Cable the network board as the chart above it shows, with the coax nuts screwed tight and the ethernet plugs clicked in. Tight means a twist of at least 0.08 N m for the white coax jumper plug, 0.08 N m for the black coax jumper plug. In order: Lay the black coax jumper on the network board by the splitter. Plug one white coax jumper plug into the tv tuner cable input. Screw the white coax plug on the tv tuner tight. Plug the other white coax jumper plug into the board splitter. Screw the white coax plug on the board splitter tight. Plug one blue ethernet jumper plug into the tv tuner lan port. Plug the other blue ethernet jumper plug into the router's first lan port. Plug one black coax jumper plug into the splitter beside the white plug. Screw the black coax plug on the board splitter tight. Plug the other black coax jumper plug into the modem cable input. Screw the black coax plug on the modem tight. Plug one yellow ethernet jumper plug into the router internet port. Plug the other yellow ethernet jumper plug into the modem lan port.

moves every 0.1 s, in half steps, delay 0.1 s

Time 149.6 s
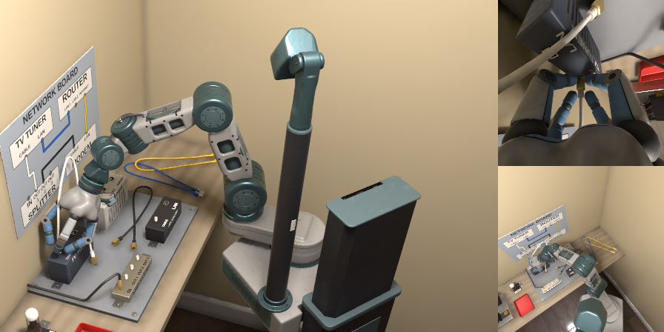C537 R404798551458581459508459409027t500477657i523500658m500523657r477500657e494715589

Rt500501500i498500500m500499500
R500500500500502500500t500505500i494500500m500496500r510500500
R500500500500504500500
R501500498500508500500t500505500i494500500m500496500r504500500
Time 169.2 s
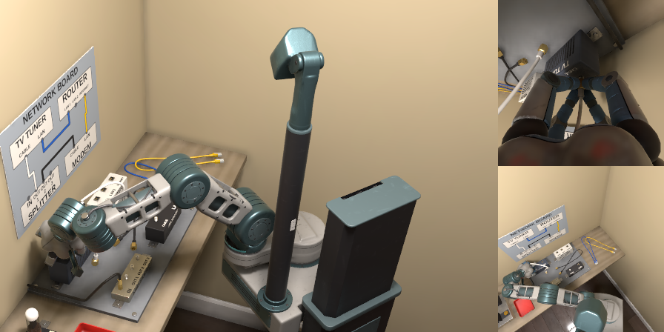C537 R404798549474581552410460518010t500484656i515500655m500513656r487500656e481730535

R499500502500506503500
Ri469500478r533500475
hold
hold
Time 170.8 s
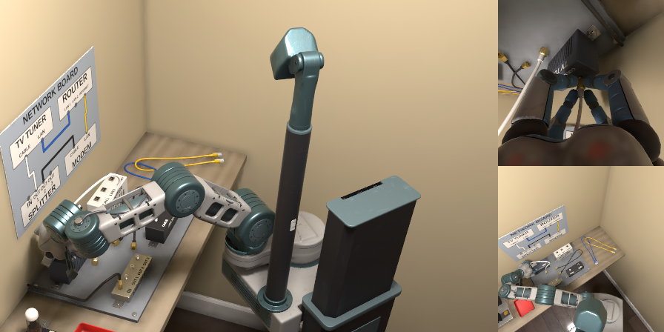C537 R403798549475581553412459522019t500480656i519500656m500518656r482500657e478734532

hold
hold
R501500498i499500500
hold
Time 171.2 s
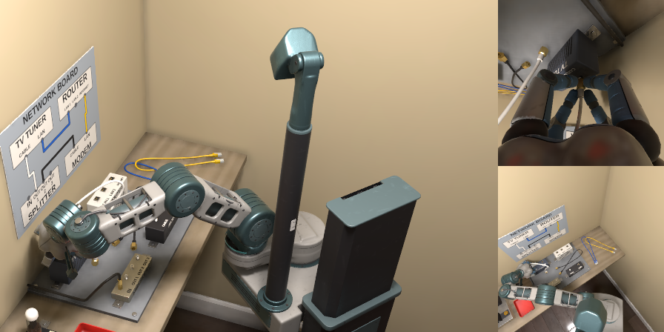C537 R403798549475581553412459522019t500480656i519500656m500518656r482500657e478734532

Ri501500500m500502500r497500500
Rt500499501i502500501m500504501r496500500
Rt500498501i503500501
Ri503500501
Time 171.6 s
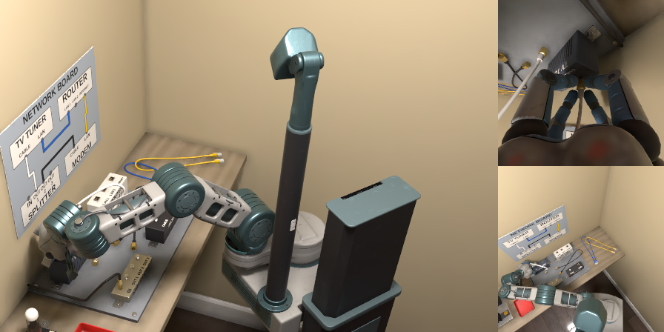C537 R404798549475581553412459522022t500479656i520500656m500520656r479500657e478734532

Rt500499501
Ri502500501m500501501
Ri501500501
R503498500
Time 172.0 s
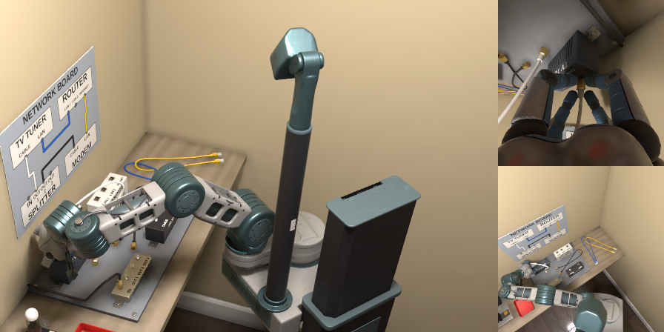C537 R404798549475581553412459522025t500477658i522500657m500522657r478500657e478734532

R503496500
R503492497
R504484493
R506476487
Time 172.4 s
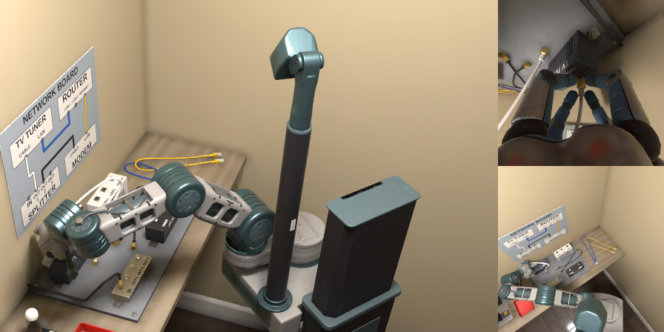C537 R404797549475581553412459522026t500477658i523500657m500522658r478500657e479734532

R508468484
R510470485e504528454
R508484494e508522460
hold
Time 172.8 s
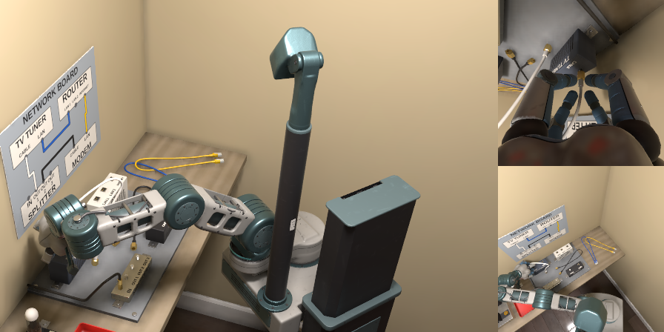C537 R405791545475581552412459522026t500478658i523500657m500522658r478500657e479737526

hold
hold
hold
R501500498502500501500
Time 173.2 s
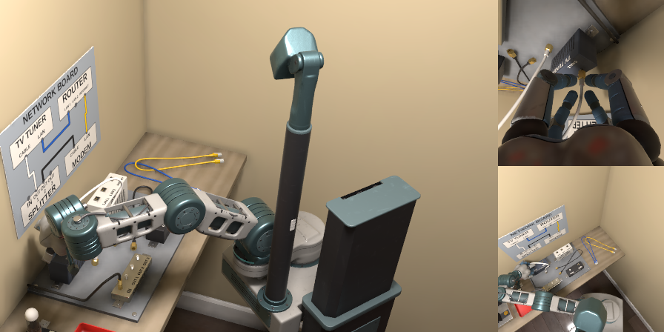C537 R406791546475581553412459522026t500478658i523500657m500522658r478500657e480739524

R501498496502498501500
R503496490503496500500e507492504
R506494487504494501500e508484506
R507494488504492501500e514478509
